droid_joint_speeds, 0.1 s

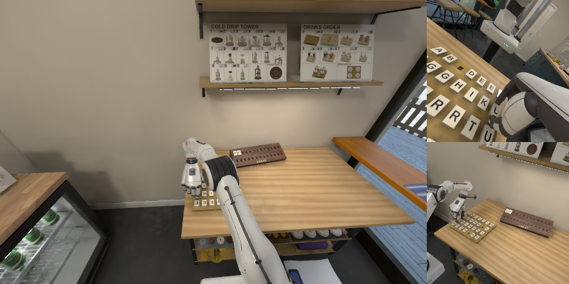R joints -19 61 56 -31 123 154, 600 208 41, -1 0 -100, -100 0 1, 16, tips 21 40 176, 21 94 178, 9 62 97, -14 57 87, -30 56 78. Torso joints 520. Base. Camera 31 151 805, 82 -6 -57, -7 -100 0

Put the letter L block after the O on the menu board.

[0.02, -0.19, 0.06, -0.13, 0.21, -0.24, 0.99, 0.000, 0.000, 0.000, 0.000, 0.000, 0.000, 0.001, -0.001, -0.015, 0.001, -0.001, -0.014, -0.009, 0.008, -0.016, 0.002, 0.000, 0.000, 0.00]
